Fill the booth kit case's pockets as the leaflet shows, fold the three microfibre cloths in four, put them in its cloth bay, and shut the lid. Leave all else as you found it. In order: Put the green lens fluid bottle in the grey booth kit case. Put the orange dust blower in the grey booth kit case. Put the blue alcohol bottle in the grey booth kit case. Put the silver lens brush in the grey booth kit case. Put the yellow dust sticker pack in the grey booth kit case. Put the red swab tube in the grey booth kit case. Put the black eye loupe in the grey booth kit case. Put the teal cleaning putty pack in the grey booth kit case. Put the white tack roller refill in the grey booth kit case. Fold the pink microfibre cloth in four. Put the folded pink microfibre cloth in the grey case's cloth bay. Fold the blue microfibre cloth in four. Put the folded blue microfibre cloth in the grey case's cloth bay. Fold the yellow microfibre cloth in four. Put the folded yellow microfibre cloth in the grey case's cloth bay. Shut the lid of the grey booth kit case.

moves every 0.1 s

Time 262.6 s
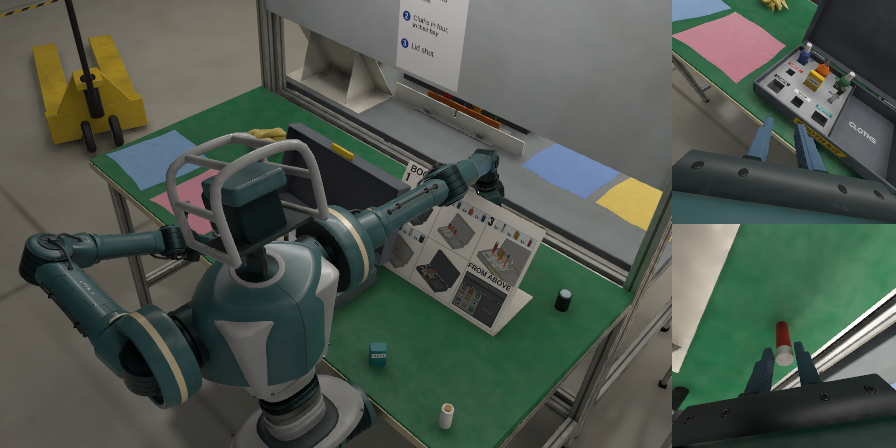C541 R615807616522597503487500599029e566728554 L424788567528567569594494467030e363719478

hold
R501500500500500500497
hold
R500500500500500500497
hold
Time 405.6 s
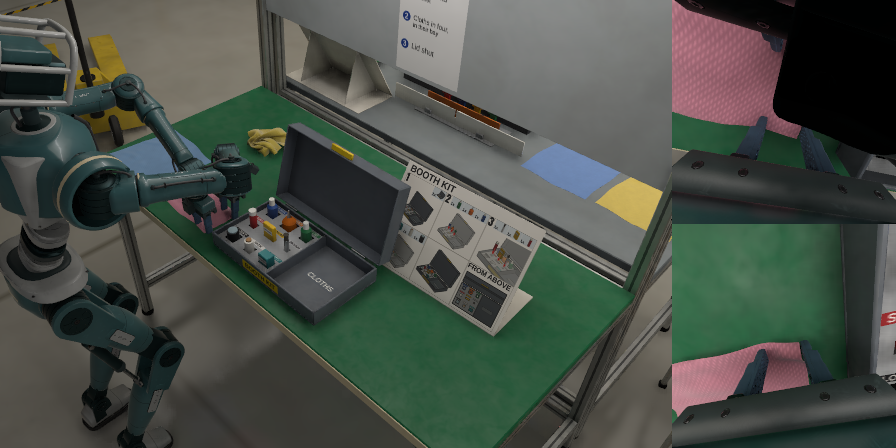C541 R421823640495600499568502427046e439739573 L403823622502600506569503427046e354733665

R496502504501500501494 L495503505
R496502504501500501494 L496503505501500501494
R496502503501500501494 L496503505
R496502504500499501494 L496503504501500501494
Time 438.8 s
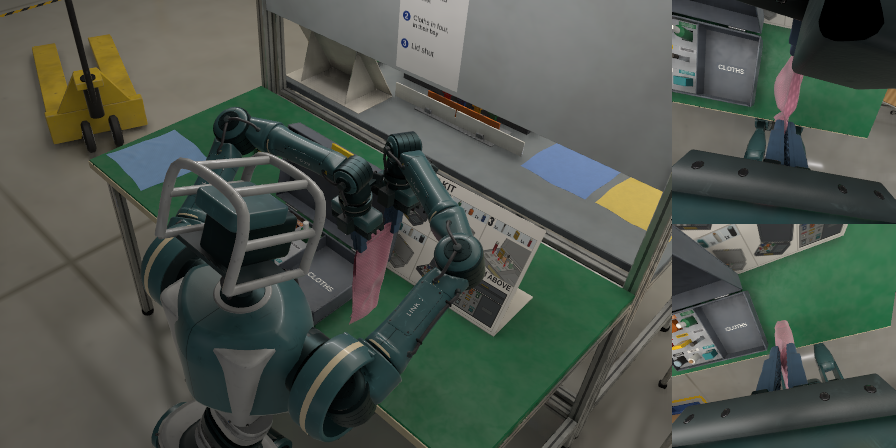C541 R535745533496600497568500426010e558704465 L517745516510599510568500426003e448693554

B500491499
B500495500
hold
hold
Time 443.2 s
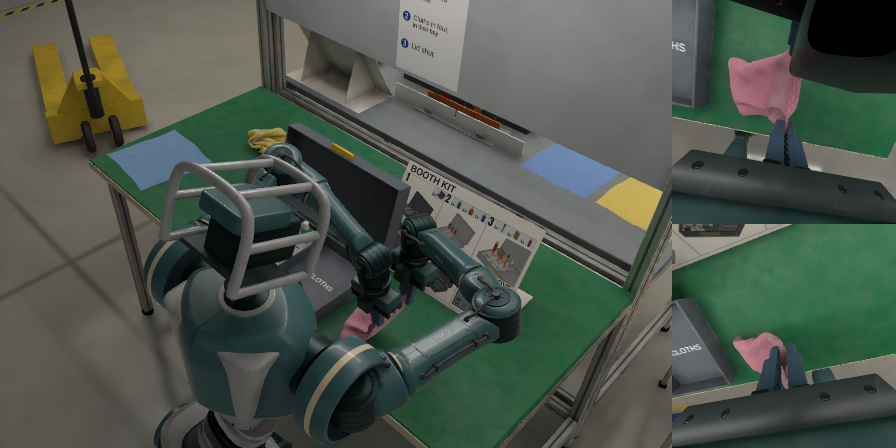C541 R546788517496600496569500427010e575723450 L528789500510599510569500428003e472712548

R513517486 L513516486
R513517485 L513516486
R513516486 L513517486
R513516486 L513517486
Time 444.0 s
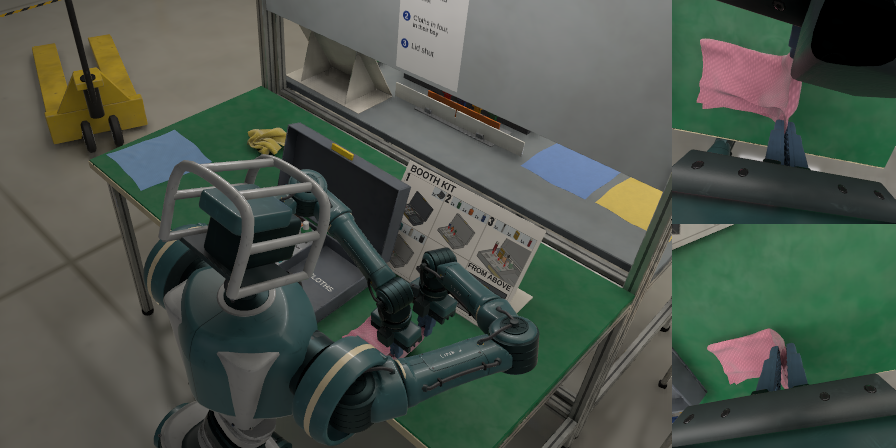C541 R557802505496600496569500427010e581730438 L539803488510599510569500428003e486722537

R515514485 L514515484
R515514484500500499500 L515514484
R515514484e504502486 L515513484
R515514484 L515514484
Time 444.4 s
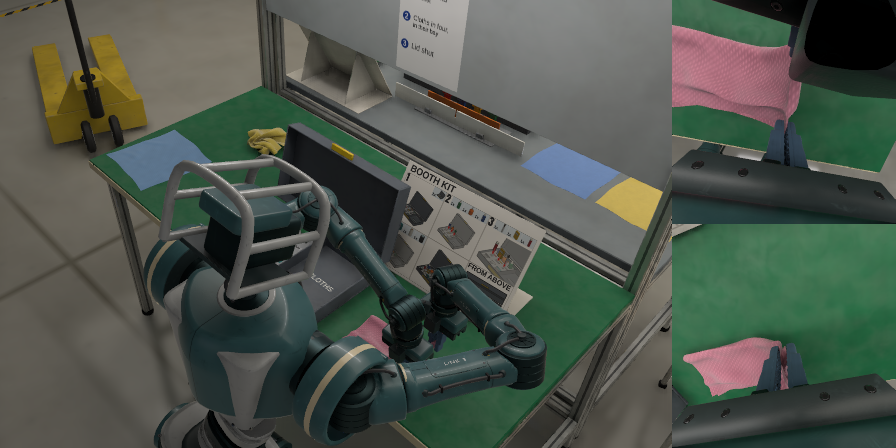C541 R563808498497600496569500427010e584732432 L545809481510599509569500428003e491727529

R515514484 L515514484
R514514484 L515514484
R514514484 L514513485
R513514486 L513513486
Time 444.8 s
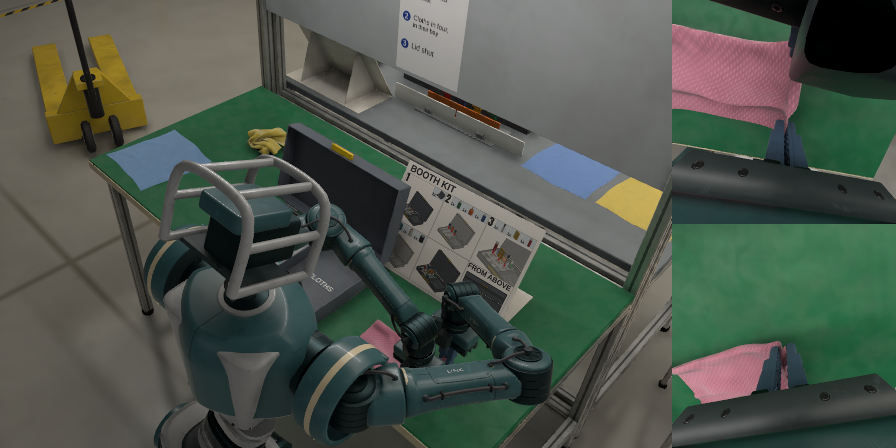C541 R569814491496600496569500427010e585734425 L551814474510599509569500428003e496733521

R512513487 L512513487e505522485
R511511489 L510512489e502531489
R508510491 L507511492e499532493
R505507494 L505508495e498528494
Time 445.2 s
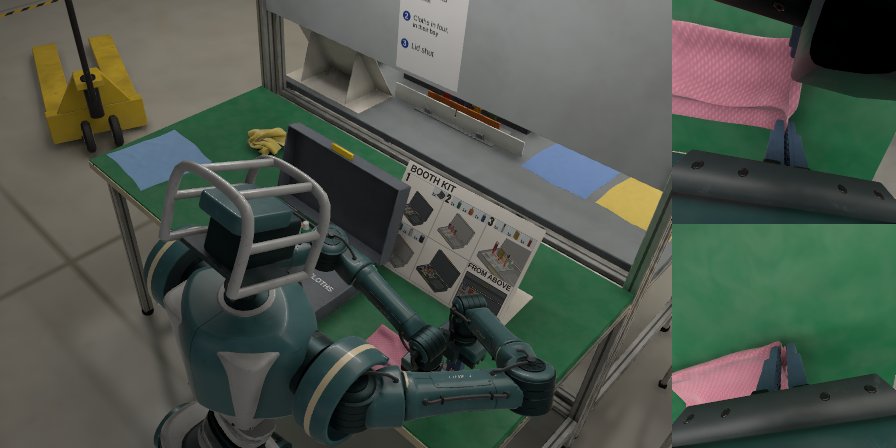C541 R573818488496600496569500427010e586736421 L555819471510599509569500428003e497744516

R503505497 L503505496e498522495
R502502499
hold
hold
hold
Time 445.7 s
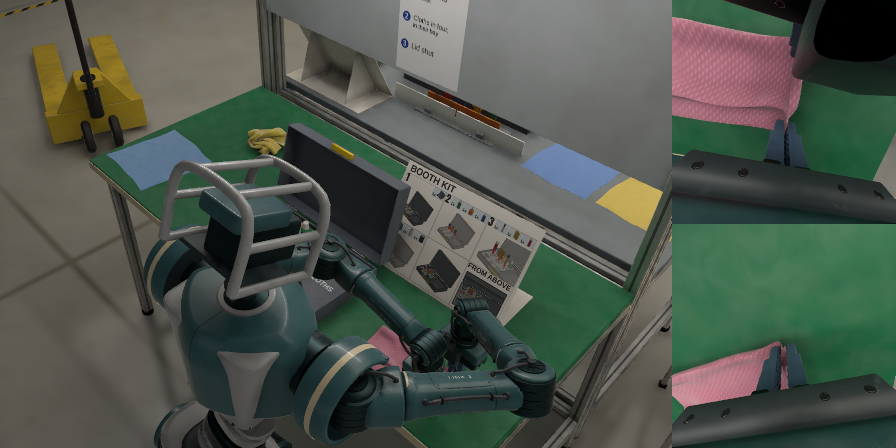C541 R574819487496600496569500427010e586736420 L556820470510599509569500428003e496749515

R498493502499500499500 L498493502499500499500
R495487504497500497500 L496487504497500498500
R493484506496499496500 L494485506496500497500
R493486506496499496500 L493486506496499496500
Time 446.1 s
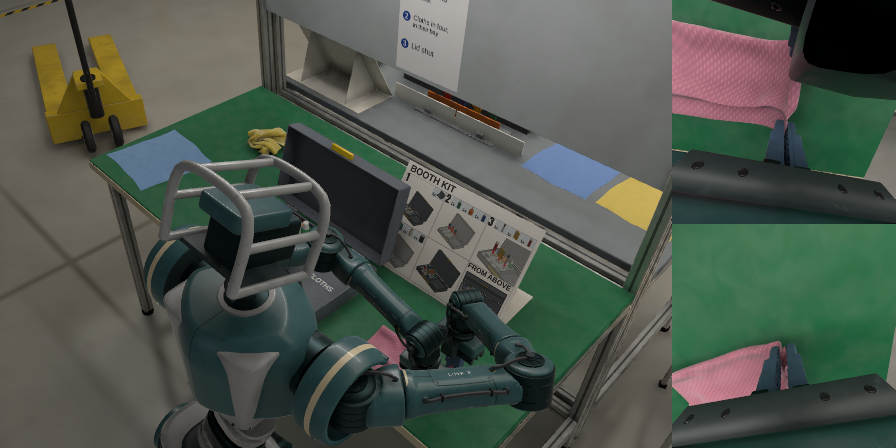C541 R572815488500600493569495428010e585734423 L554816471513599506569495428003e495747520

R493487507496500497500 L493487506496499496500
R491488508496500497500 L492488507496500497500
R490490509496499497500 L490490508496500497500
R489491510496499496500 L489491509496499497500
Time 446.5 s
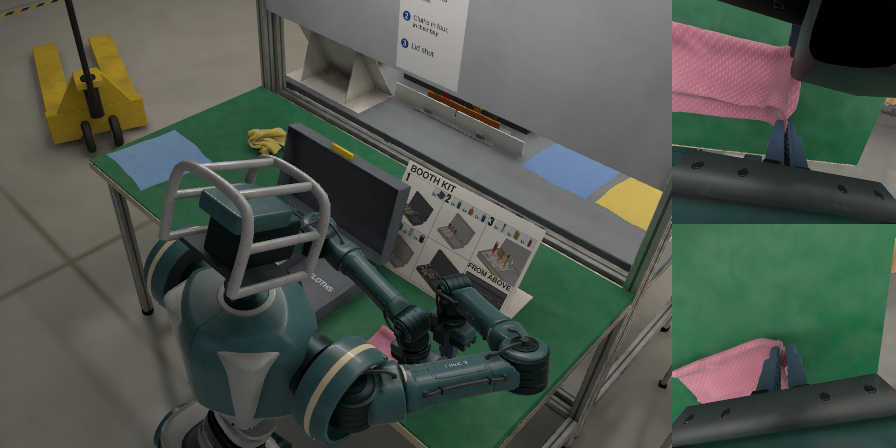C541 R569810491505599488569488429010e584731430 L551811474519598501569487429003e490745529

R488492511496500496500 L489492510497499497500
R487493511496500497500 L488493512497500497500
R486494512496499497500 L486494512496500496500
R484495514497499497500 L485495513496500496500
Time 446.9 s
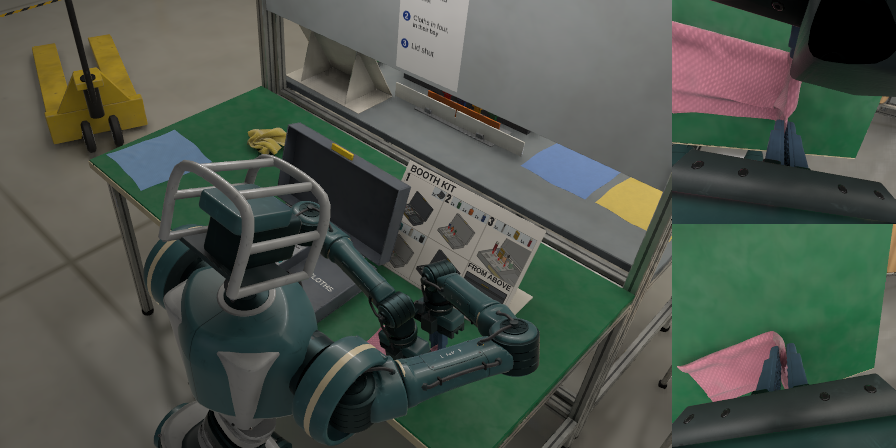C541 R564807496510598482569480430010e581730439 L546808479524597496569480430003e484744538

R483497515497500496500 L484497514496499497500
R484498514496500496500 L485498514496499497500
R484500514496499497500e486496527 L484500514496500497500
R483501514496499497500e485499527 L484501514496500497500
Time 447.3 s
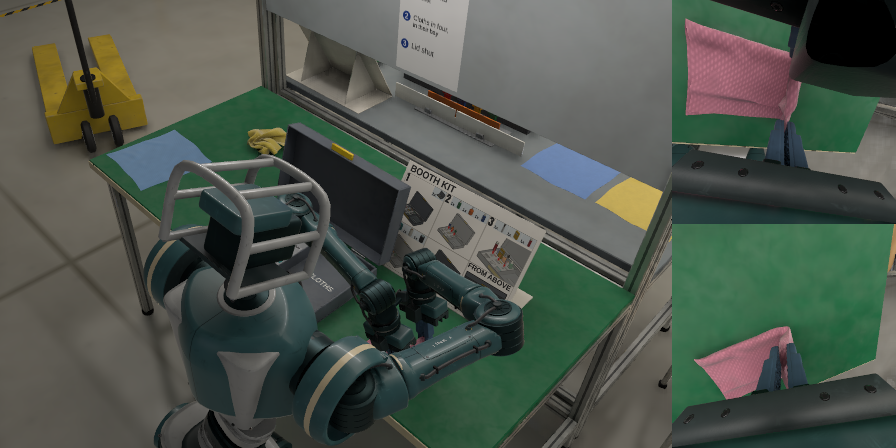C541 R557806502515596477568473432010e576729449 L539807484529595491568473432003e475745547

R484502514497500496500 L484503514497499496500
R484504514497500496500 L485504513497499496500
R486506513496499496500 L485507512496500497500
R486507512496499497500 L486507512496500497500
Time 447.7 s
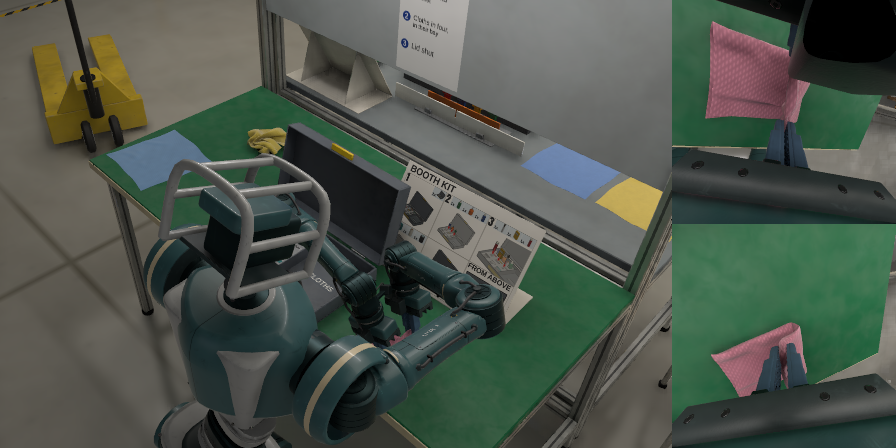C541 R551807507520594473567467434010e569731460 L533808489533593487567467434003e465747554

R487508511497500497500 L488508511496500496500
R488509510497500497500 L489509510497499496500
R490510509497499496500 L490510509497499497500
R491512508496499496500 L491511508496500497500
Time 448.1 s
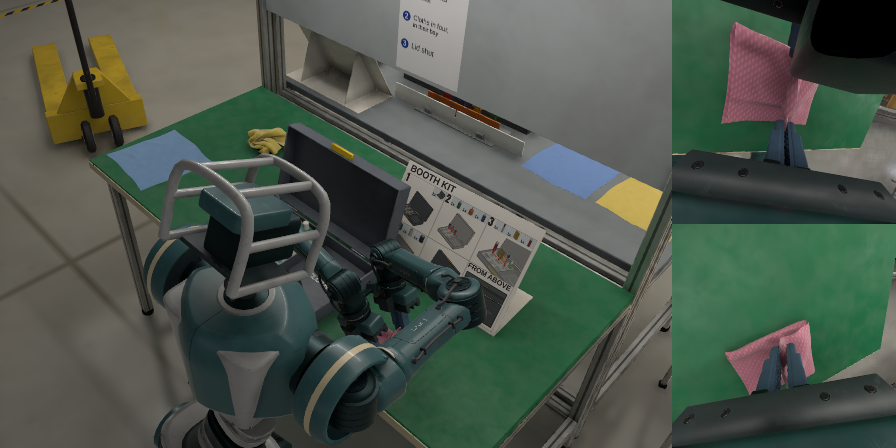C541 R546811512525592468566460436010e562734467 L528811494538591483566460436003e455750558

R492512507496499496500 L492512507496500496500
R492513506497500496500 L493514506496500496500
R494514505497500496500 L494515505497499496500
R495515505497499497500 L495514505497499497500
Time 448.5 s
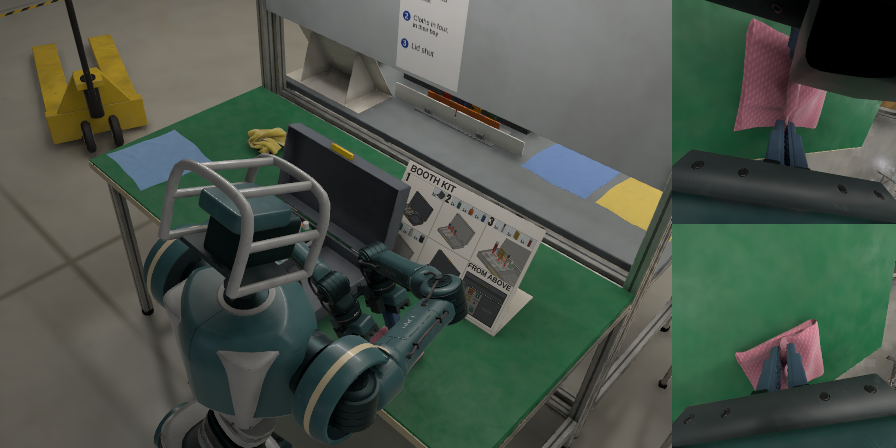C541 R542817515531588463563452439010e555738473 L525817497544587477563452439003e447754560

R496510503498499498500 L496509502498500498500
L499504501499500499500
hold
hold
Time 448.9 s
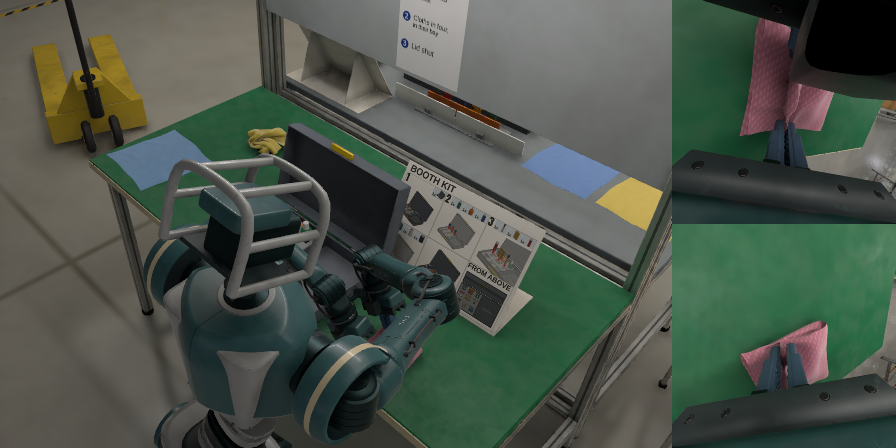C541 R541819516533586462563450440010e552741475 L524820498545586476563450440003e444756560

hold
R498501502 L498500502
R496501504 L496500504
R495501505 L495500505
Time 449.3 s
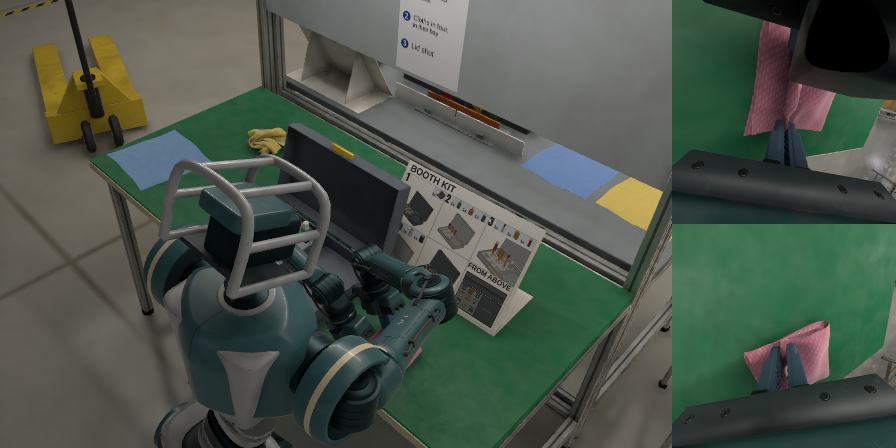C541 R540819517533586462563450440010e551741476 L523820499545586476563450440003e443756561

R496500504500500500506 L495500504500500500510
L498500501500500501505
R500499500501500501510 L500500500501500501505
R501499499501500502503 L502499499501500501500
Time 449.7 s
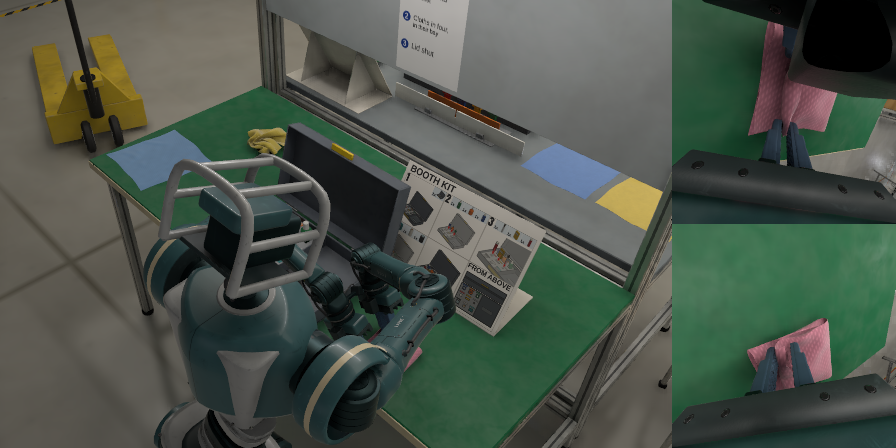C541 R539819517532587462563450440019e550741476 L522820499545586476563451440009e442755561

R502498499 L501499498501500501510
R501498498501500501504 L502499498501500501500
R501499499502500501500 L501499499501500501500
R498500502503500503500 L498499503503500503500
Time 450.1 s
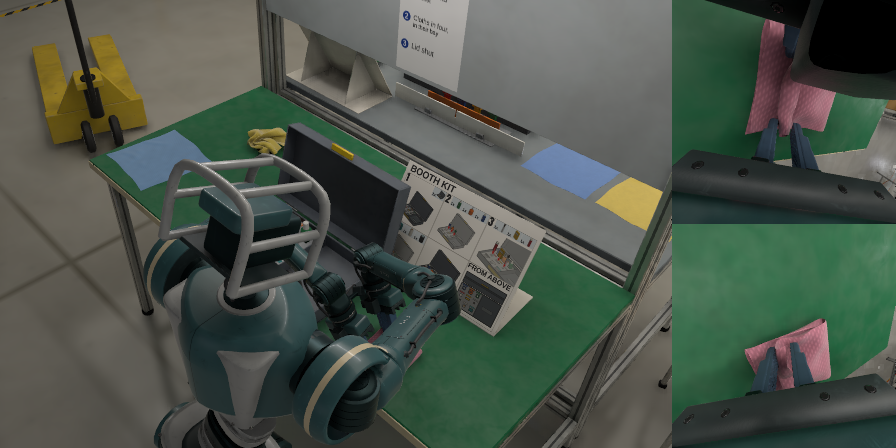C541 R540819517530588464564453439019e553740475 L523819499543587478564453439019e444755561

R495500506504501504500 L494499506504500504500
R492499508504501504500 L493499508504500504500
R492500508504500504500 L492500509504500505500
R492500509504499505500 L492500508505500505500
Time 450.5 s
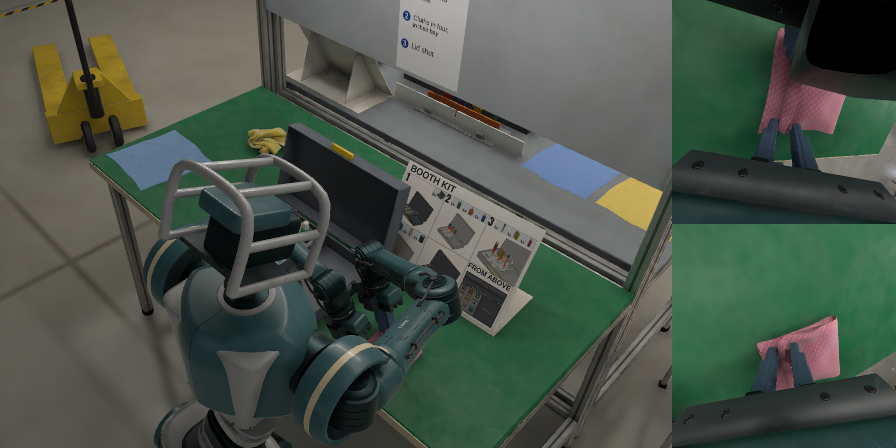C541 R537819520525592469567461436019e553740474 L520819502537591484567461436019e445752561

R493500509505500505503 L492499508505500505503
R492498509506500506500 L492498509505500506500
R490496510506500506500 L491497510506500506500
R490495511506500507500 L490496511507500507500
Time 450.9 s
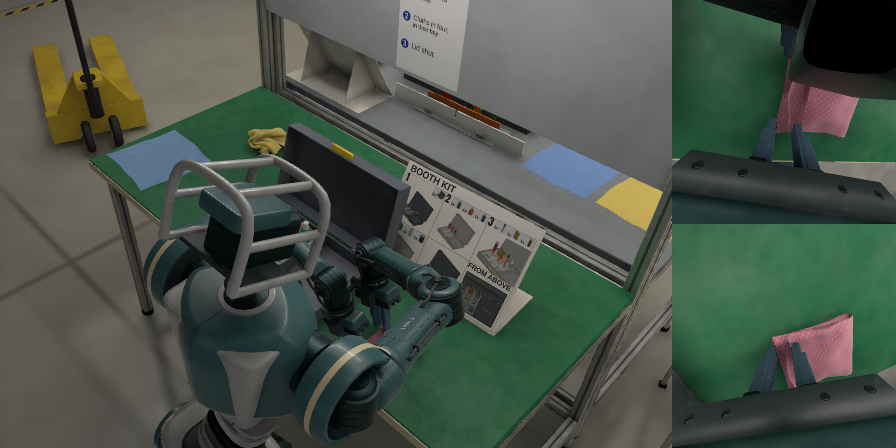C541 R533818524517596477570472434022e555740473 L516818506530595491569472434022e446749562

R491494511507500507508 L490494510507500507507
R495489506507500507500 L494488507506500507500
R498483502506500506505 L498483502506500506506
R500479500506501506500 L500480500506500506500
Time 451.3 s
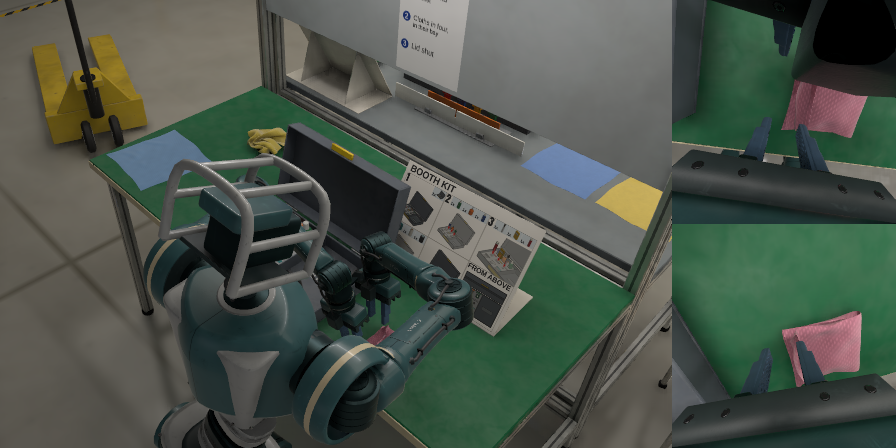C541 R531812526507599486572485432035e559738470 L514813508520598500571485432035e450744562

R501479499506500506505 L501480498506500506505
R507481493505500505500 L507481493505500505500
R513483487503500504505 L513483486503500504505
R516484483502500503500 L516484482503500503500
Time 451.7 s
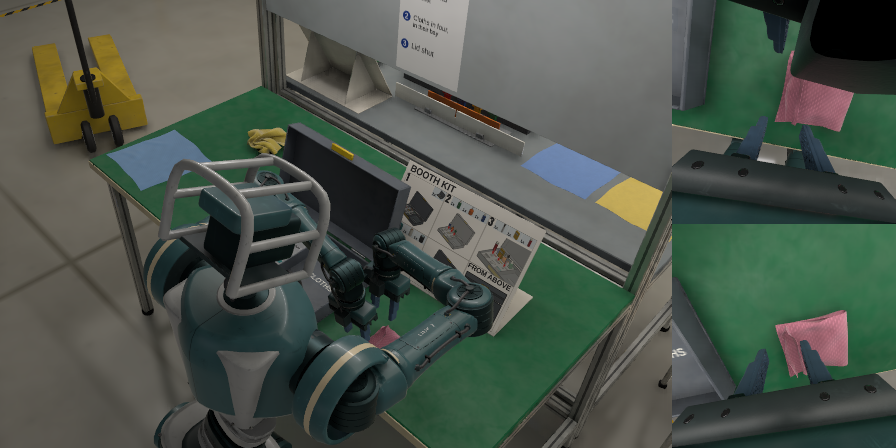C541 R535805523500600492572494431045e567734463 L517805504514599506572494431045e460739559

R516485482502500503505 L517484482503500503505
R516484482503500503500 L517484482503500503500
R516485483503500502500 L516485484502500502500
R510491489 L509491489501500501500
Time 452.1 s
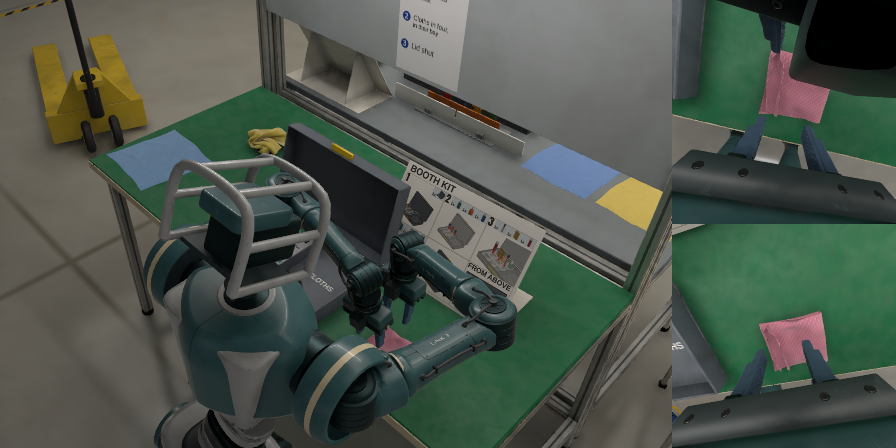C541 R541798515497600497572500431050e575731452 L524799497510599510572500431050e471735552

R503497497500500501500
L500500500500500500500
hold
R502501499 L502501499
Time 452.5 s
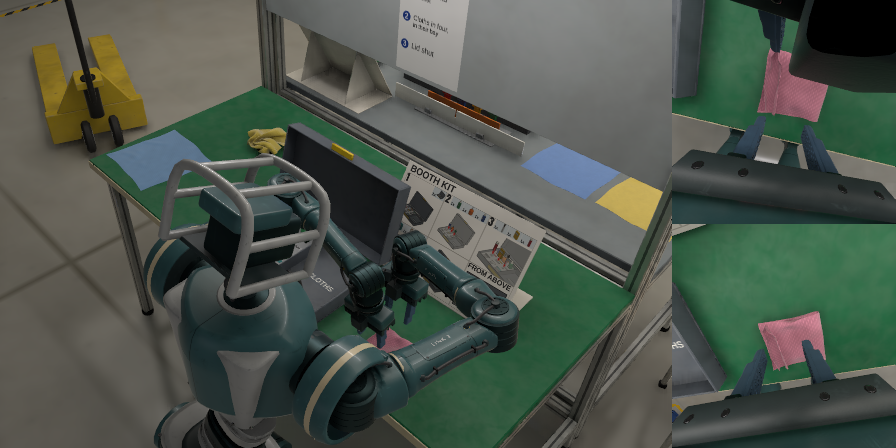C541 R541798515496600496572500431050e576731451 L524799497510599510572500431050e472735551

R507508494 L507508495500500501500
R513516490501500500497 L513516491500500502497
R516520487501500501500 L516520487499499503500
R517520487501499501500 L517520487499499503500
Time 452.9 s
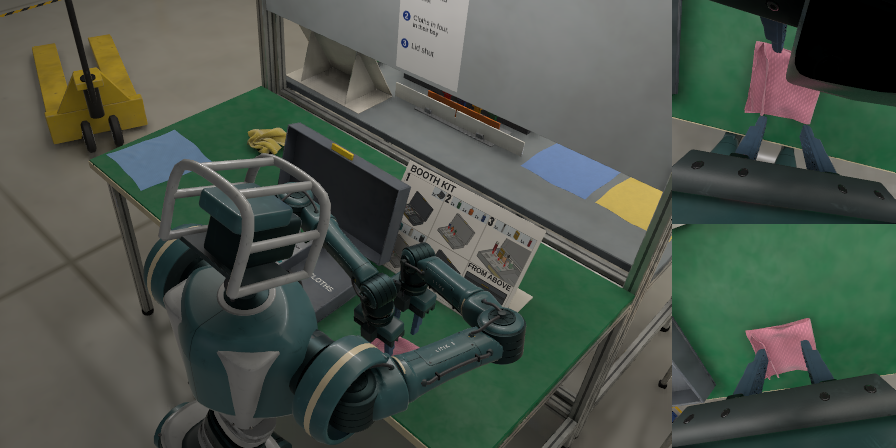C541 R546804511495600497572501431047e578733446 L529805493506599509573502432047e477738546

R516520487501499501500 L517520487499500503500
R515520488501500501500 L516520488500500502500
R511521491501500501500 L510521491
R505522495501500501500 L505522496501500501500
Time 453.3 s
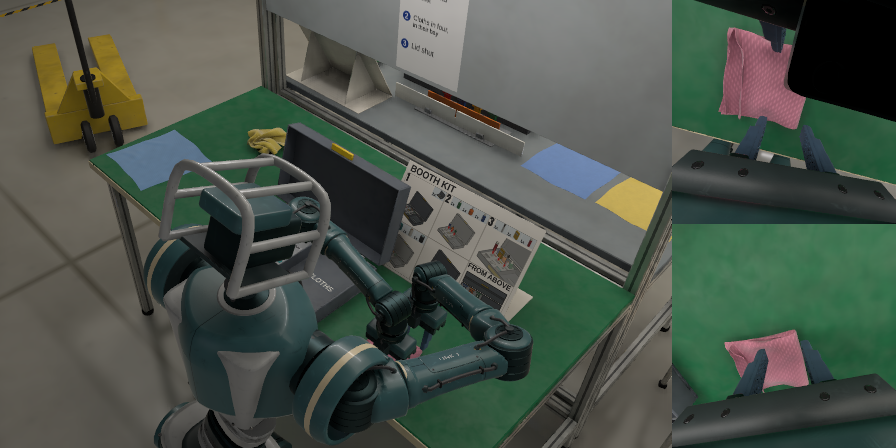C541 R552812507494600498573503432047e580738440 L535813489503600509573504432047e483743539

R502523498502500501500e500510498 L502522499501500501500
R502521499502500502500e500508498 L501521498501500501500
R502515499501500501500 L501515499
R500508500 L500508500
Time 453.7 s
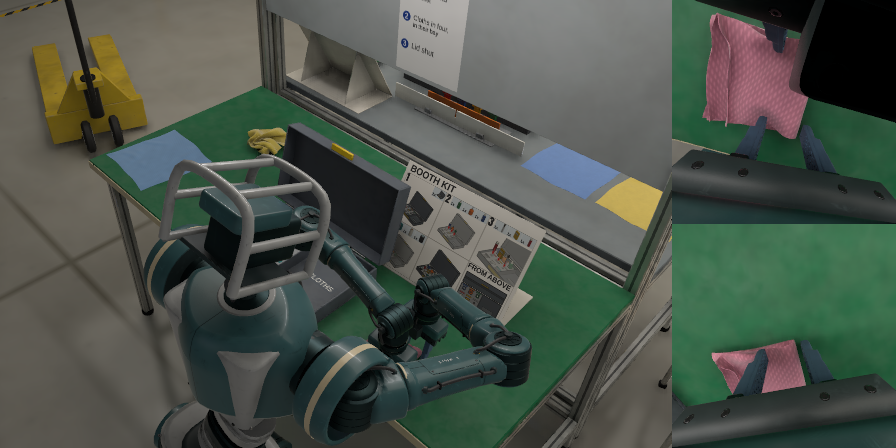C541 R553821506492600500573506432047e580741439 L535821488502599510573506432047e485748537

R499504500 L500504500
R500504500 L500503500
R500504500 L500504500
R500505500 L500504500
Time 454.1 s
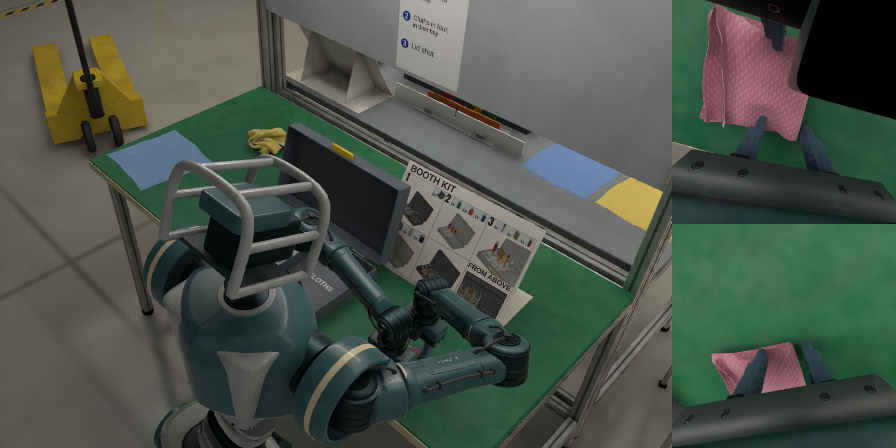C541 R552822507492600501573506432047e580742440 L535823488502599510573506432047e485748536

hold
hold
hold
hold
hold
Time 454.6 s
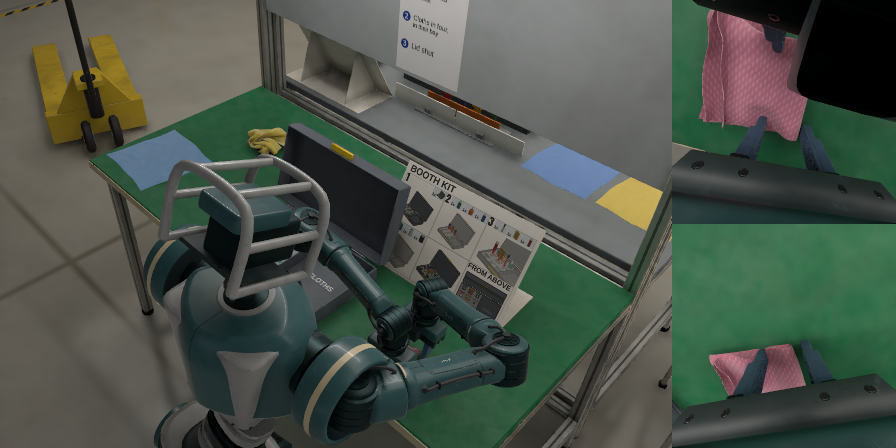C541 R552822506492600500573506432047e580742440 L535823488502599510573505432047e484748536

R500501500500500500494 L500501500500500501494
R499501501 L499501501
R498501502500500500493 L499501502
R497501502 L498501503501500500495
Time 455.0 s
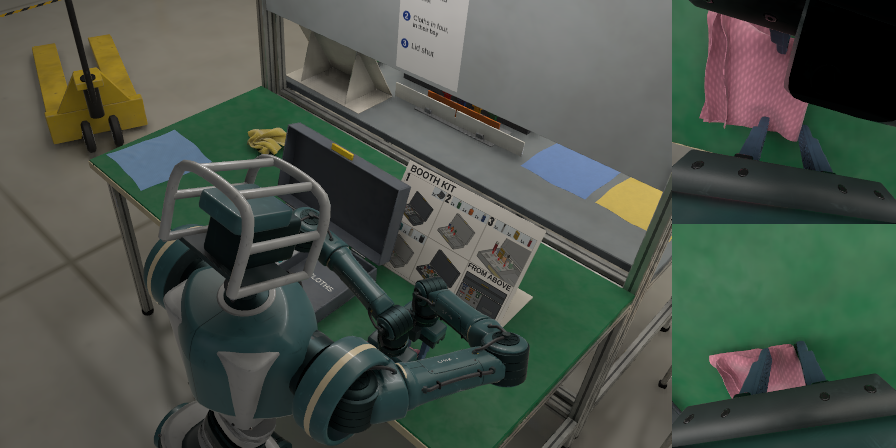C541 R552823507493600500573505432036e580742440 L535823488502599510573506432037e484748536

R497501502500500501495 L497501503
R497501502 L497501503500500500494
R497501503500500500494 L497501503
R497501503 L497501503500500501494
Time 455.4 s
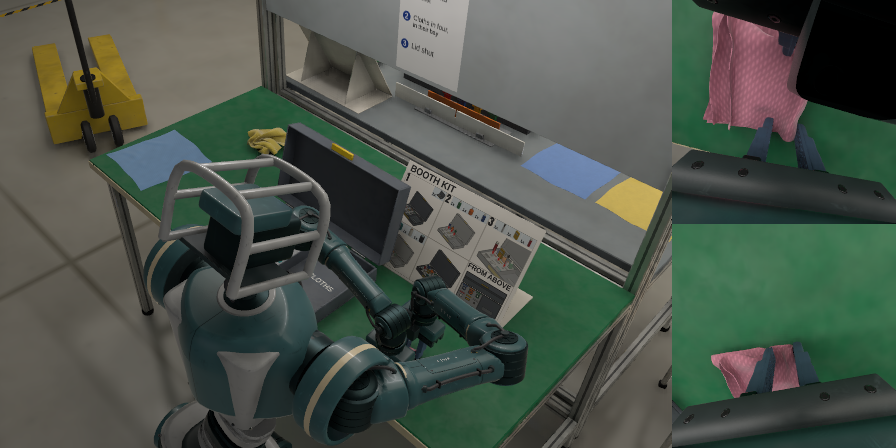C541 R551823507493600500573505432026e579743441 L534823489502599510573505432026e484748538

R497501503501500501494
R497501503501500501500 L498501502500500500494
R497501503500500500494 L498501503
R497501503500500500500 L498501503500500500495
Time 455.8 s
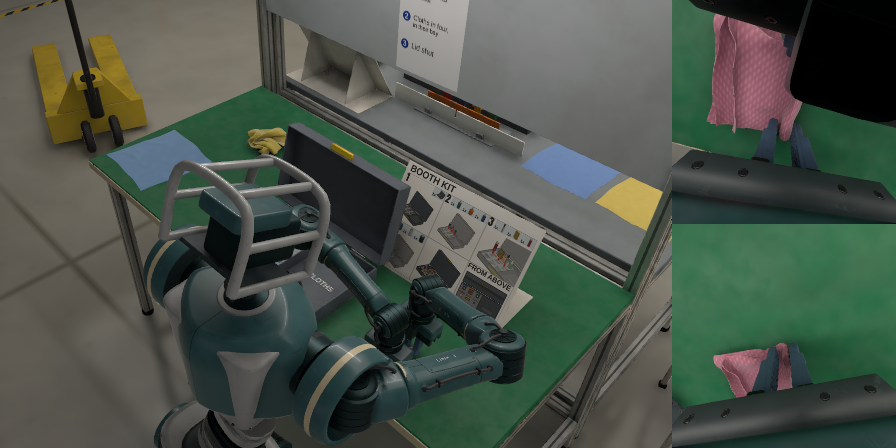C541 R550823508493600500573505432016e579743442 L533823490502599510573506432015e483748538

R498500503500500500494 L498501502
R498501503 L498501502500500500495
R498501503501500501496 L497501503
R498501503 L497502502500500500497
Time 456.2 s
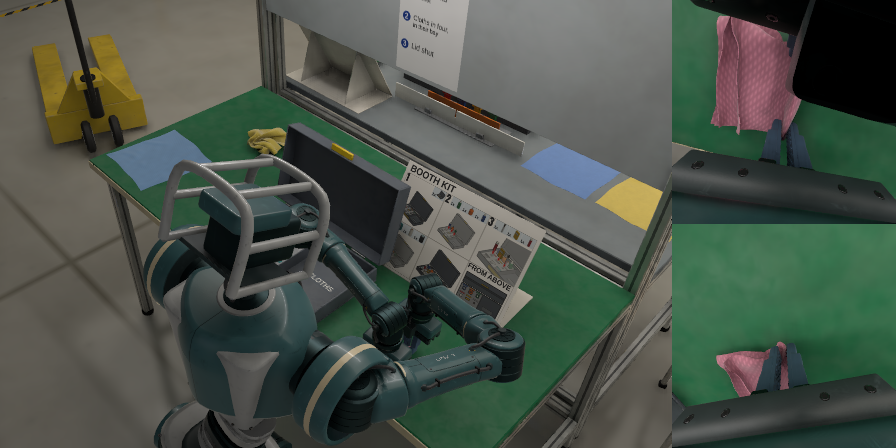C541 R549822509492600500573506432010e579743443 L532823491502599510573506432006e482748539

R498502502500500500500 L498502502
R498502503 L497502502500500501497
R498502503500500500497 L496502503
R498502502501500500497
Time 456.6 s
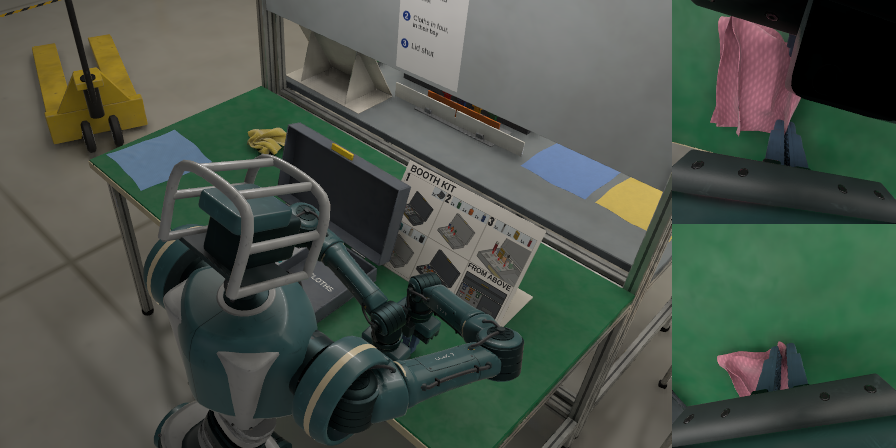C541 R549822510492600500573506431010e578743444 L532823492502599510573506432003e482748540

R499502501501500500497
R499502501
R499502501500500500497 L499502501500500500504
hold
hold
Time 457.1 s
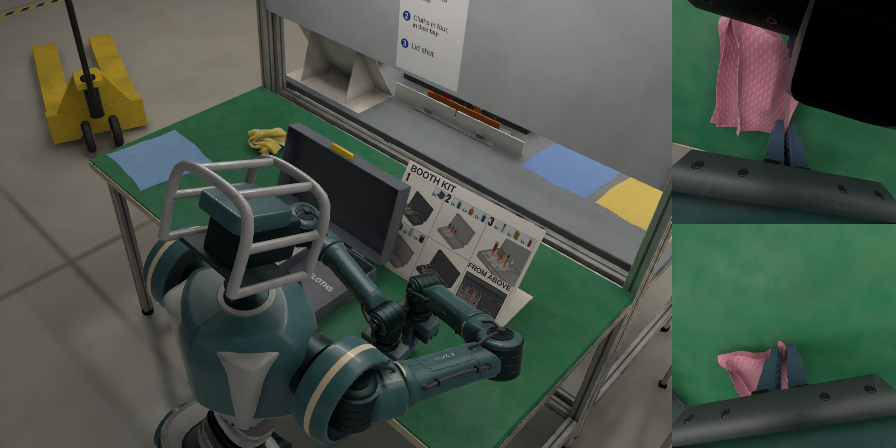C541 R549822510492600500573506432009e578743444 L532823492502599510573505432003e481748540

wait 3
R499501502 L498501501
R499499502 L497499502
R498496503500501499500 L497496503500501499500
R498492504500501498497 L497492503500501498500
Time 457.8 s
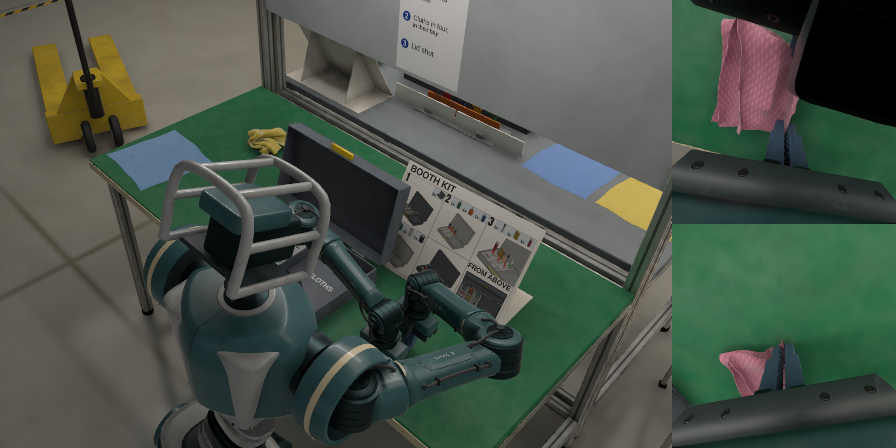C541 R548821510493600500572505431004e578742444 L531821493503599510572505431003e481747541

R497490504499501498497 L496489504500502498500
R497487504499502498500 L495488504500502498500
R497486505 L495487505500502497500
R496485505500501498500 L495486506500501497500
